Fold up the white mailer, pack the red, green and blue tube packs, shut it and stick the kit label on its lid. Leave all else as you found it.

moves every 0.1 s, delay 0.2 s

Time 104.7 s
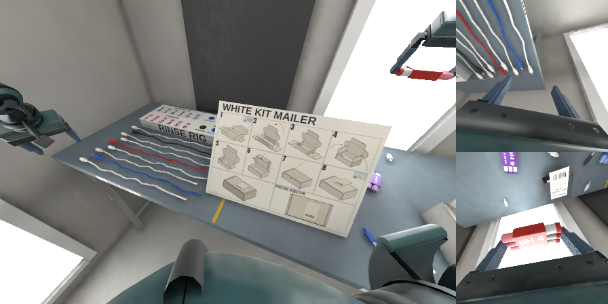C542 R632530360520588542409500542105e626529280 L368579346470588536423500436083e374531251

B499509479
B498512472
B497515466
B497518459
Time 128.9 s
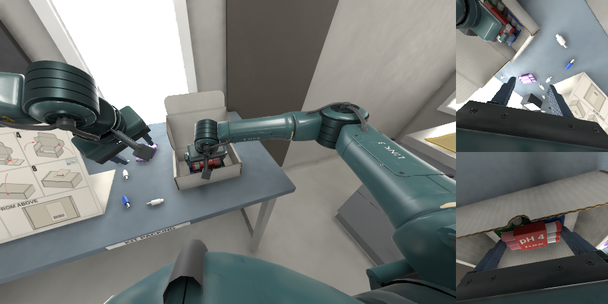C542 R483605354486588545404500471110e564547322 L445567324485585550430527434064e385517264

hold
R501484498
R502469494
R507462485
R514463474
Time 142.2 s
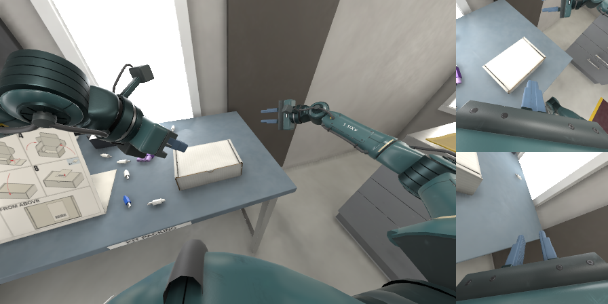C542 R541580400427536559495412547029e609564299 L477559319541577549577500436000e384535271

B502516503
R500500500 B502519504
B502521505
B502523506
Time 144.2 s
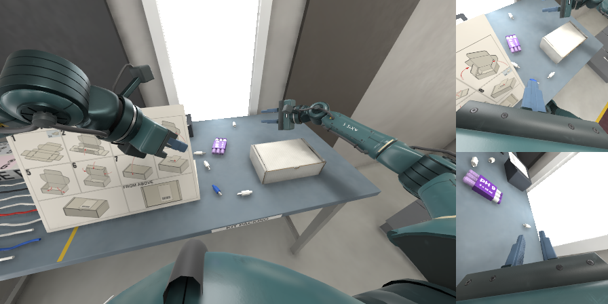C542 R541581400427536559495412547029e610564299 L477559319541577549577500436000e385535271

B504538509
B504537509
B503535508
B503534508
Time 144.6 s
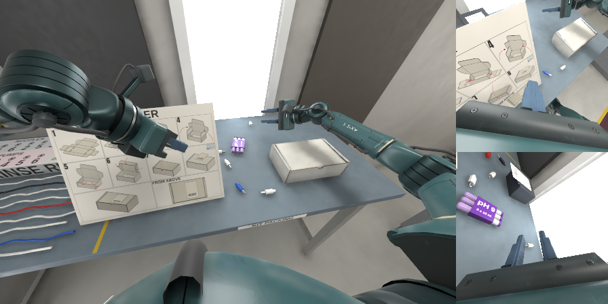C542 R541581400427536559495412547029e609564299 L477559319541577549577500436000e384535271

B503533507
B503532507
B502530507
B502528507
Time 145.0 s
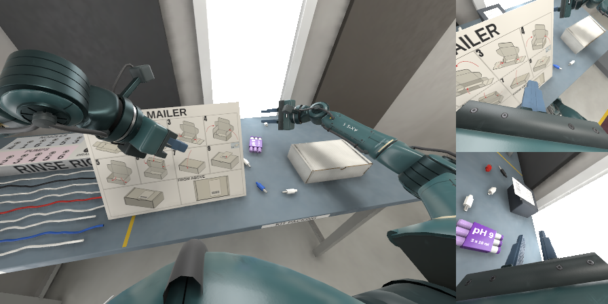C542 R541581400427536559495412547029e609564299 L477559319541577549577500436000e385535271

B503526506
B503524505
B502521505
B501519505
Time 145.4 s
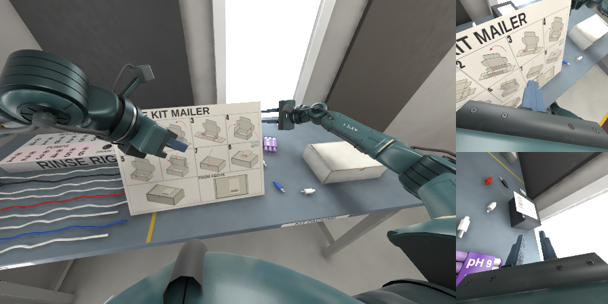C541 R541580400427536559495412547029e609564299 L477559319541577549577500436000e385535271

B501517504
B501515503
B501512503
B501509502
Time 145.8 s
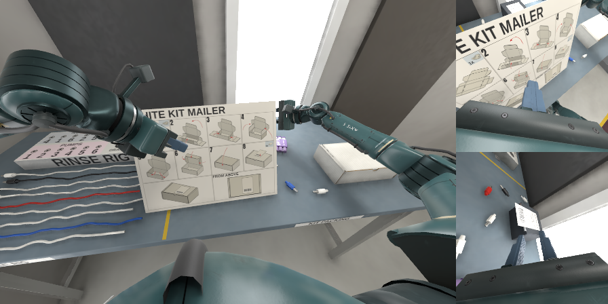C541 R541580400427536559495412547029e609564299 L477559319541577549577500436000e385535271

B501506501
hold
B500501501
hold
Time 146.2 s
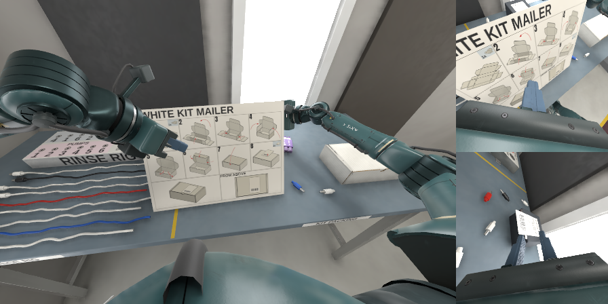C542 R541580400427536559495412547029e610564299 L477559319541577549577500436000e385535271

hold
hold
hold
R489509498
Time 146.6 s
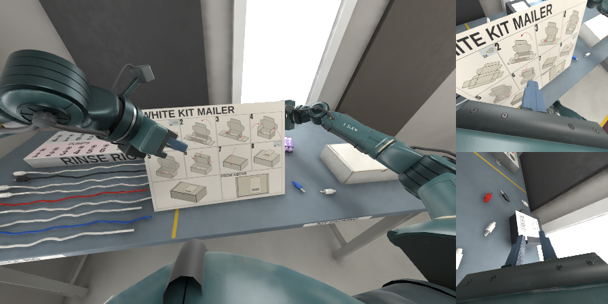C542 R541580400427536559495412547029e610564299 L477559319541577549577500436000e385535271

R478518496
R476521497
R479518500
R482516503
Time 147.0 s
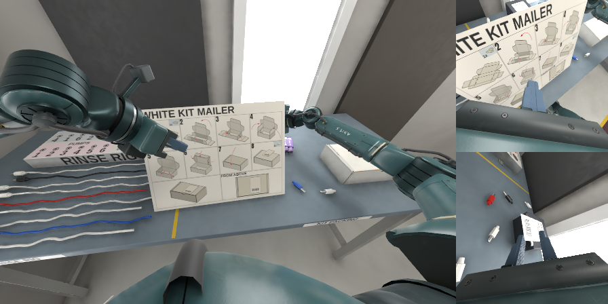C542 R535586399427536559495412547029e608566299 L477559319541577549577500436000e385535271

R485512507
R488507512
R490504515
R494501510
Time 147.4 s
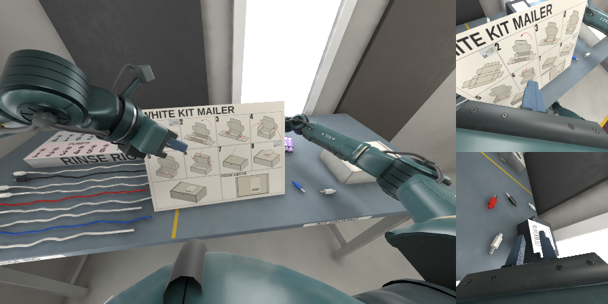C542 R528592402427536559495412547029e603569302 L477559319541577549577500436000e385535271

R498500503
hold
R500500500500500500471
hold
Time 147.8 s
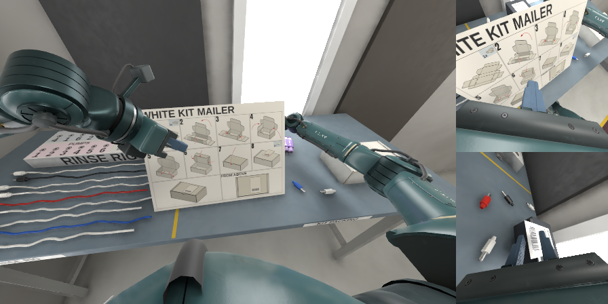C542 R526592405427536559495412547029e598570305 L477559319541577549577500436000e385535271

hold
hold
hold
hold
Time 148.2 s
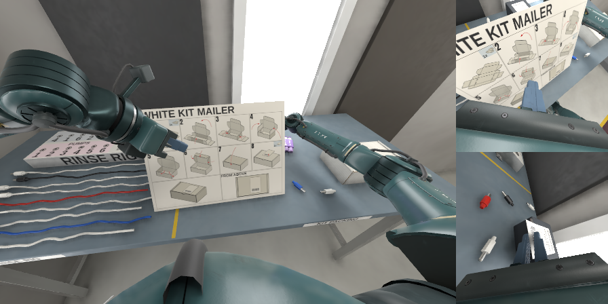C542 R526592405427535559495412547007e598570305 L477559319541577549577500436000e385535271

hold
hold
hold
R501500495
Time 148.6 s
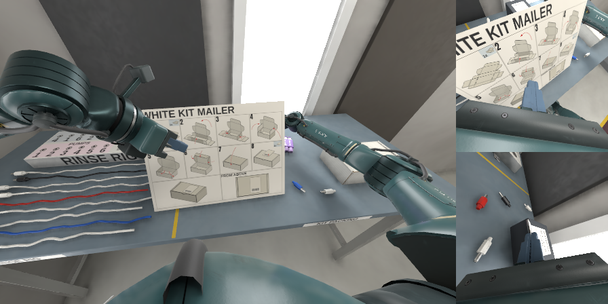C541 R526590406427534560495411544000e598570306 L477559319541577549577500436000e385535271

R502490492
R507474489498500500500
R513464491
R523469495
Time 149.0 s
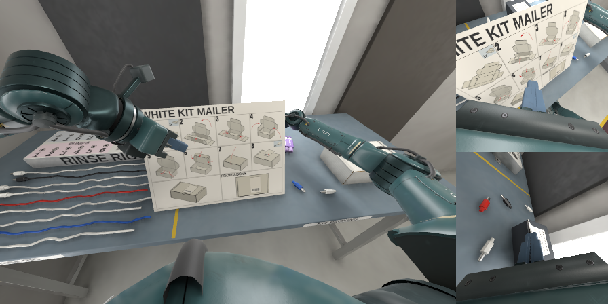C542 R526587403427535559495412546000e600568305 L477559319541577549577500436000e385535271

R533476499
R539482501
R538488501
R524494500
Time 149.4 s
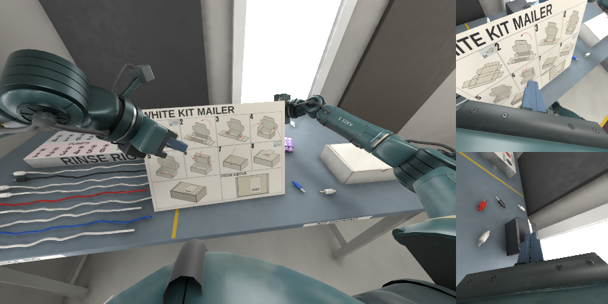C542 R538574401427535559495412547000e607562301 L477559319541577549577500436000e385535271

R508499500
hold
hold
hold
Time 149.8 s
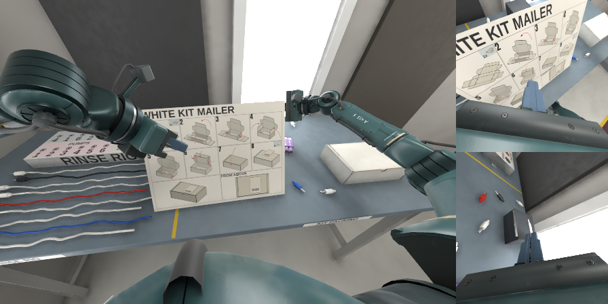C542 R546572401427535559495412547000e611561299 L477559319541577549577500436000e385535271

B500498498
B500495496
B499491492
B499488489
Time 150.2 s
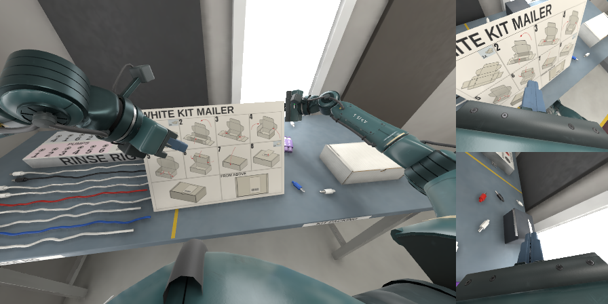C542 R546572401427535559495412547000e610561299 L478559319541577549577500436000e384535271

B499484486
B499481483
B498478480
R501500500 B498475478
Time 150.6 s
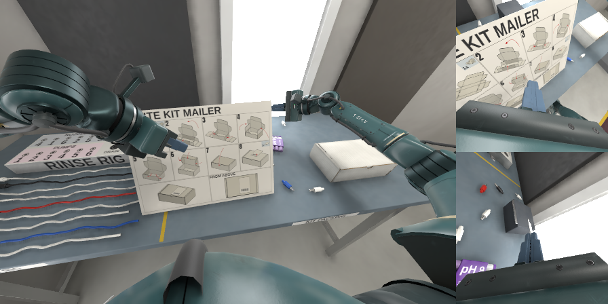C542 R546572401427535559495412547000e609561299 L478559319541577549577500436000e383535270

B498472476
B498470473
B497468471
B497467470
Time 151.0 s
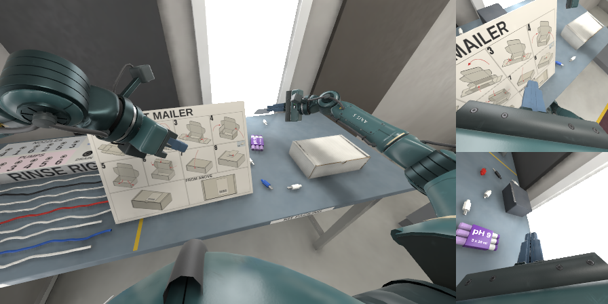C542 R546572401427535559495412547000e608561299 L477559319541577549577500436000e382535269

B497465469
B497464467
B497462466
B497462466
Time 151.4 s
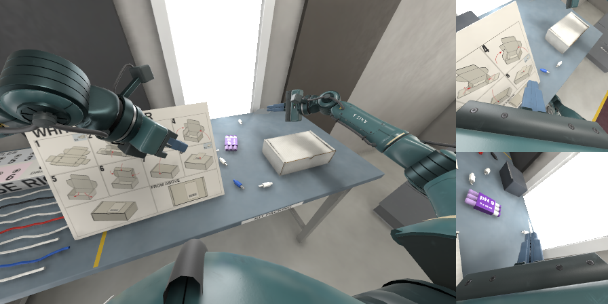C542 R546572401427535559495412547000e608561300 L478559319541577549577500436000e382535269

B497462466
B497462466
B497463467
B496464467
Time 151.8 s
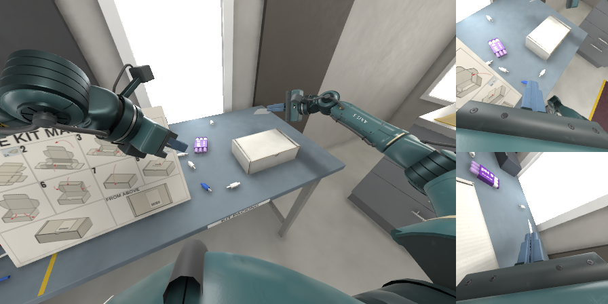C542 R546572401427535559495412547000e608561300 L477559319541577549577500436000e382535269

B497465469
B497466470
B497469472
B498470473
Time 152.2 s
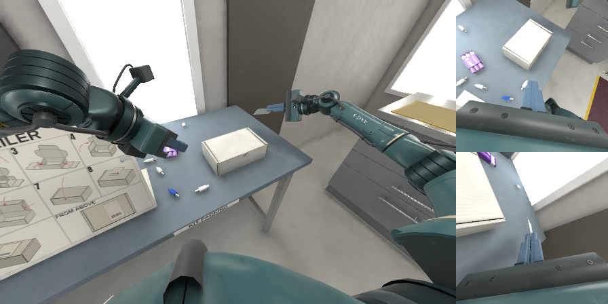C541 R546572401427535559495412547000e608561300 L477559319541577549577500436000e382535269

B498473475
B498475478
B498478481
B499481483
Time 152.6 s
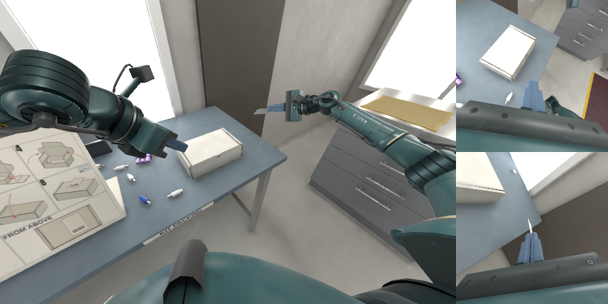C542 R546572401427535559495412547000e608561299 L477559319541577549577500436000e383535269

B499485486
B499488489
B500492492
B500495495
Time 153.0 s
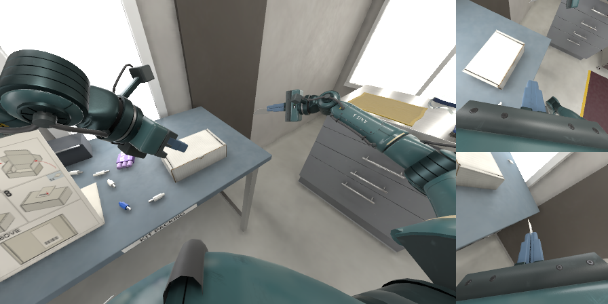C542 R546572401427535559495412547000e610561299 L477559319541577549577500436000e384535270

hold
hold
hold
hold
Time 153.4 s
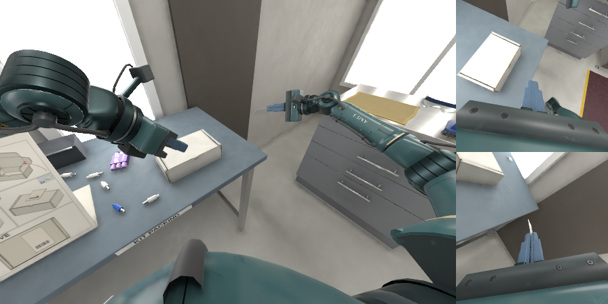C542 R546572401427535559495412547000e611561299 L477559319541577549577500436000e385535271

hold
hold
R475500488500495500500 L490507514500499500500
R451500476500490500500 L479513528500498500500
R442501472500488500500 L474516533500497500500
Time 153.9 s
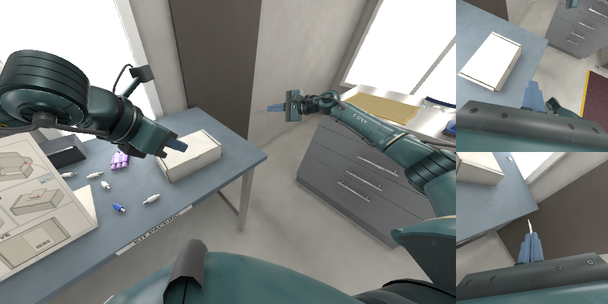C542 R545572401427535558494412547000e611561299 L477560320541577549577500436000e384535271

R443500472500488500500 L476516533500497500500
R443500472500488500500 L476516533500497500500
R443500472500489500500 L475515533
R444500472500489500500 L475515532501498500500
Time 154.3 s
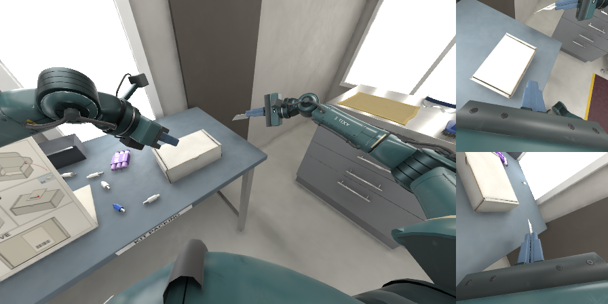C542 R520572388418536544486412545000e607563302 L466567334539577551580500439000e382540268

R445500471500488500500e478501515 L476516532501497500500
R444500471500488501500e475501515 L476515533500497500500e502504503
R445500472500488501500 L476515532500497500500
R445500472500488500500 L476515532501497500500
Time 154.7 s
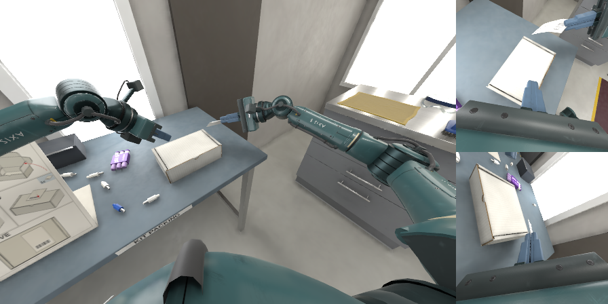C542 R495572376411536529478412541000e598564308 L456574349537577552582500442000e382545268

R448500474500489500500 L478515530500497500500
R468500483500493500500 L486509519
R491499494
R501499500
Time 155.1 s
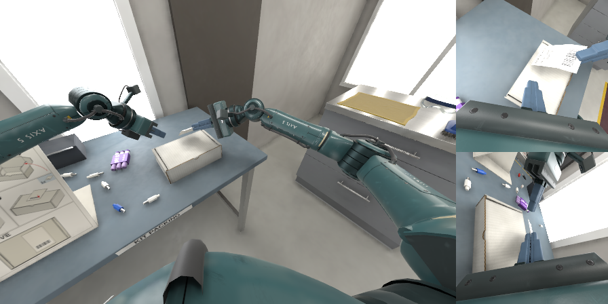C542 R472573364407535513471412537000e584566314 L446580362535577553584499445000e384547270

hold
hold
R500500500
hold
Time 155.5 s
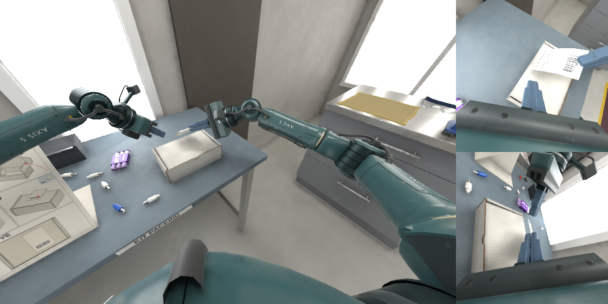C542 R471573364407536513471412537000e582566315 L446580363535577554584500446000e385548271

L499499500
hold
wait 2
R501511500500501500500 L509506509
R501521499 L518512518
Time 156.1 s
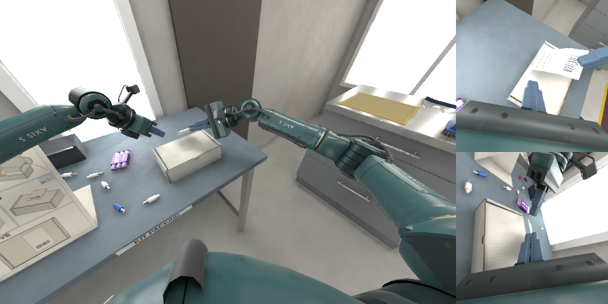C542 R471573364407535513471412537000e582566315 L445580363535577554584500446000e384548271

R503524496499501500500 L521515522501500500500
R505521493 L521515521501499500500
R505520492 L523517523
R505519493 L525520524
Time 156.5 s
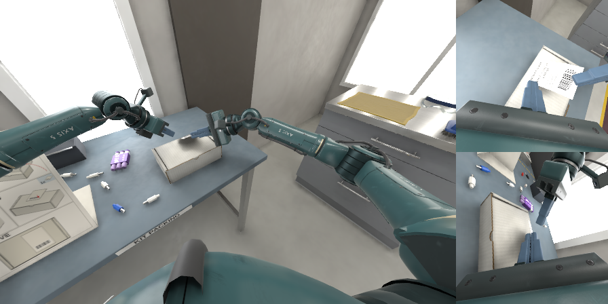C542 R472581363408536514472412538000e583569313 L452585370535576554584500446000e390549277

R505518495 L517519516
R503516496 L507516507
R501509497 L501512502
L500511500
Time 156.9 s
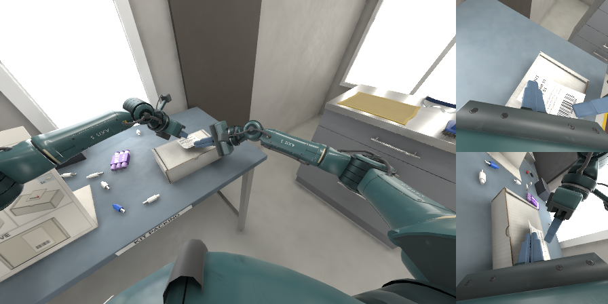C542 R474589360408536514472412538000e586574310 L461593378535577554584500446000e400553285

L500508500
L500508500
hold
hold
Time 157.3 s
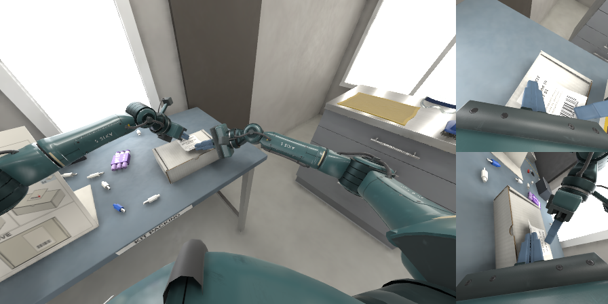C541 R474591360408536515472412538000e586575310 L461595379535576555584500446000e401555286

R500500500500500500513
hold
L500509500
hold
R503499496
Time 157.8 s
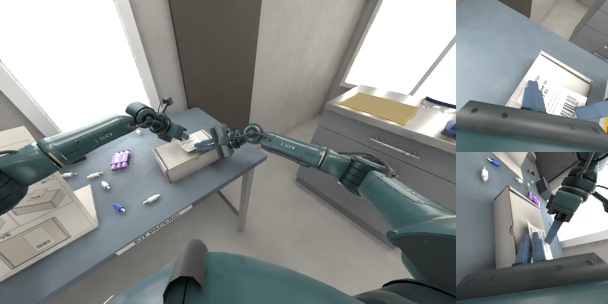C541 R474591360408536515472412537010e586575310 L461595379535576555584501446000e401555286

R510497488
R513496485
R510496488
R507497499498499500487
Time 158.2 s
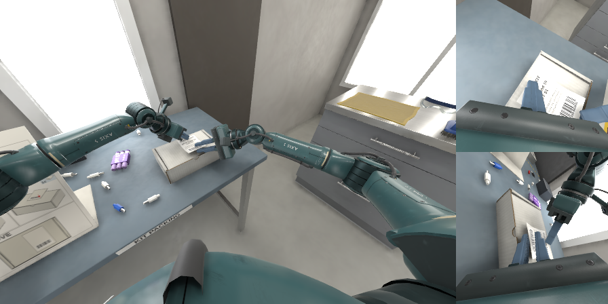C541 R476590357408536515472412537013e589574309 L461595379535575556584501446000e401555286

R507499515496499498500
R507500527495499496500
R506500529494498496500
R510504527495499497500
